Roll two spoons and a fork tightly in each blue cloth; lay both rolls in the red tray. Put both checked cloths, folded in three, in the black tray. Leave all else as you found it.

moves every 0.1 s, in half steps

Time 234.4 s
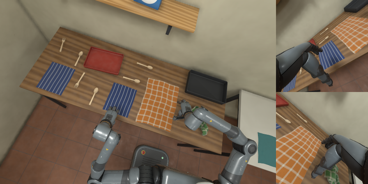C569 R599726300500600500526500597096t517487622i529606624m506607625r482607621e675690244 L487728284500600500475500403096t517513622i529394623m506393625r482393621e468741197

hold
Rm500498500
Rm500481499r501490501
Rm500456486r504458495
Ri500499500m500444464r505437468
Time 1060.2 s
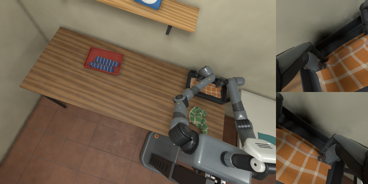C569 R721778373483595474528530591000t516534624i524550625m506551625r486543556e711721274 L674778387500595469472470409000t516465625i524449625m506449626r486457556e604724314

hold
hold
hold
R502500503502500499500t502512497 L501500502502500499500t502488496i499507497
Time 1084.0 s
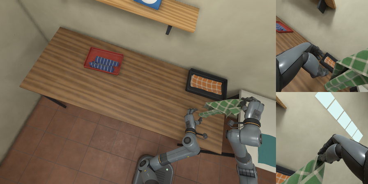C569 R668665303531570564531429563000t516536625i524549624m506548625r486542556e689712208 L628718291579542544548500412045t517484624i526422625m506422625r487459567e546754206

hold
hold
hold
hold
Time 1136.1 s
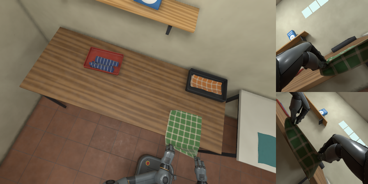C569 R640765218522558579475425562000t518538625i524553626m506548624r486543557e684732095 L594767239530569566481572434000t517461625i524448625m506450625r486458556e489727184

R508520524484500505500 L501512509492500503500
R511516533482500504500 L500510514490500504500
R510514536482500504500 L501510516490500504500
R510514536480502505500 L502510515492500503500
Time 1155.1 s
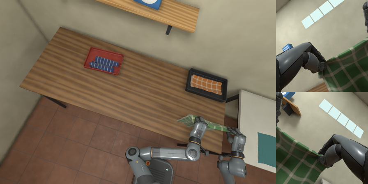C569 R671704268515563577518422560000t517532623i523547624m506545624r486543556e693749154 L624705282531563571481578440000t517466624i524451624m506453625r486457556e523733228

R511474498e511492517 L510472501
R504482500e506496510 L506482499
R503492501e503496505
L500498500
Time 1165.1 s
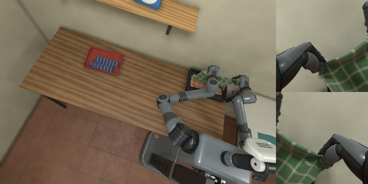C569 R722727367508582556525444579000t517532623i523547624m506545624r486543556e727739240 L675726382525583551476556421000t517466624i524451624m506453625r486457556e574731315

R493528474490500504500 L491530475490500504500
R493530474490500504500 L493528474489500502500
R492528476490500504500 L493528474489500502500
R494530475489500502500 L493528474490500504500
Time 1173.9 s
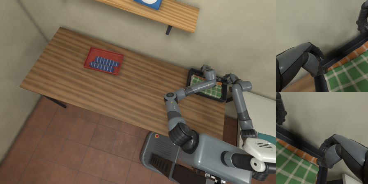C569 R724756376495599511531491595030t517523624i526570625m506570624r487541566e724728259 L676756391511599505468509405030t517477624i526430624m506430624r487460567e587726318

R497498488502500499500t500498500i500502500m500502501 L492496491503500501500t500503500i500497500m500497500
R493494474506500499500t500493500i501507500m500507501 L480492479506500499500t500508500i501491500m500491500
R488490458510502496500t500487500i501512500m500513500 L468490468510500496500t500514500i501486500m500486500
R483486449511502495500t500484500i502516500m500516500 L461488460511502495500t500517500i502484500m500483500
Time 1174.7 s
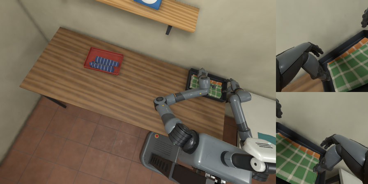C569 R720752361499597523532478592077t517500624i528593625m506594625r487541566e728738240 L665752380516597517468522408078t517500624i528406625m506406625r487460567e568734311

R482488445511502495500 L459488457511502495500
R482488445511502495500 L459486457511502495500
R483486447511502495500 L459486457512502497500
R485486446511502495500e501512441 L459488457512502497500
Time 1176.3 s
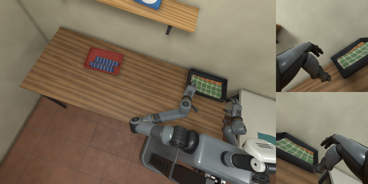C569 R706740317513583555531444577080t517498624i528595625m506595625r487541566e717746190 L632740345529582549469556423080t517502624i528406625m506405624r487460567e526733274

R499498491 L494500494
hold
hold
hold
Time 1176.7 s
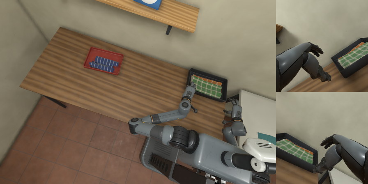C569 R706740315513582556530443576080t517498624i528595625m506595625r487541566e717745188 L631740344529581550469558424080t517502624i528406625m506405624r487460567e525732273

hold
hold
hold
hold
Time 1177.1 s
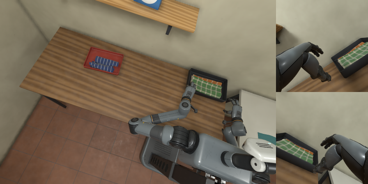C569 R706740315513582556530443576080t517498624i528595625m506595625r487541566e717745188 L631740344529582550469557424080t517502624i528406625m506405624r487460567e525732273

hold
hold
hold
hold
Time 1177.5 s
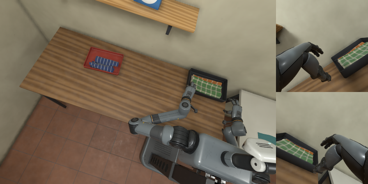C569 R706740315513582556530443576080t517498624i528595625m506595625r487541566e717745188 L631740344529582550469557424080t517502624i528406625m506405624r487460567e525732273

done
